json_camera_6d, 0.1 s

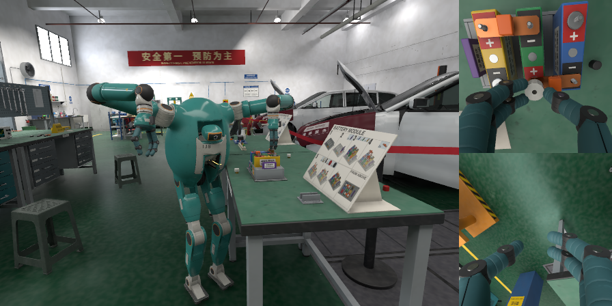R -323 -5 958, 5 99 -13, 44 10 89, 31, tips 0 -25 146, 12 24 147, -12 24 147. L 232 -37 1344, 2 98 19, 5 -19 98, 19, tips 0 19 145, 12 -18 146, -12 -16 146. Base. Camera 378, -3 -98 -19
{"right": {"position": [-0.323, -0.005, 0.958], "rotation": [-0.897, 0.106, 0.429, 0.438, 0.097, 0.894], "gripper": 0.031, "thumb": [0.000, -0.025, 0.146], "index": [0.012, 0.024, 0.147], "middle": [-0.012, 0.024, 0.147]}, "left": {"position": [0.232, -0.037, 1.344], "rotation": [-0.998, 0.011, 0.056, 0.053, -0.195, 0.979], "gripper": 0.019, "thumb": [0.000, 0.019, 0.145], "index": [0.012, -0.018, 0.146], "middle": [-0.012, -0.016, 0.146]}, "base": [0.000, 0.000, 0.000]}

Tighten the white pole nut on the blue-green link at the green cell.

{"right": {"position": [-0.323, -0.004, 0.958], "rotation": [-0.897, 0.106, 0.429, 0.439, 0.097, 0.893], "gripper": 0.031, "thumb": [0.000, -0.025, 0.146], "index": [0.012, 0.024, 0.147], "middle": [-0.012, 0.024, 0.147]}, "left": {"position": [0.232, -0.037, 1.344], "rotation": [-0.972, -0.025, 0.234, 0.234, -0.194, 0.953], "gripper": 0.023, "thumb": [0.000, 0.022, 0.145], "index": [0.012, -0.021, 0.146], "middle": [-0.012, -0.019, 0.146]}, "base": [0.000, 0.000, 0.000]}
